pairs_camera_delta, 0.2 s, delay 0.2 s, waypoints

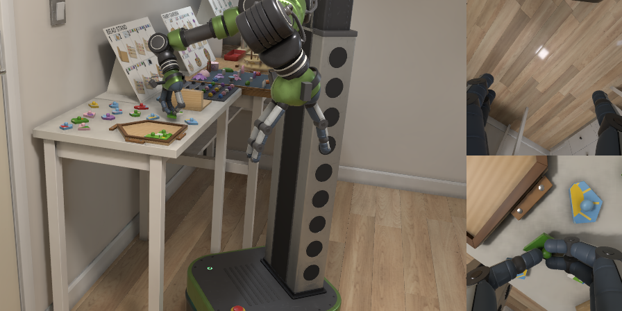R -207 -140 1960, -3 95 31, -61 -26 75, 2, tips 0 -10 129, 12 9 130, -12 8 130. L 104 -12 1044, -6 93 35, 92 -8 38, 126, tips 0 75 145, 12 -74 147, -12 -74 147. Base. Camera 589, 6 -93 -35

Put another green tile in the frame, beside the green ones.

R: position x=+7 y=-2 z=-72 rotation rx=-0.3 ry=+9.0 rz=+3.3 grip=-2 thumb thumb_x=+0 thumb_y=+1 thumb_z=-1 index index_x=+0 index_y=-1 index_z=-1 middle middle_x=+0 middle_y=-1 middle_z=+0 | L: position x=+0 y=+0 z=+0 rotation rx=-0.1 ry=+0.0 rz=+0.0 | base forward=+1 left=+0 turn_left=+0.0
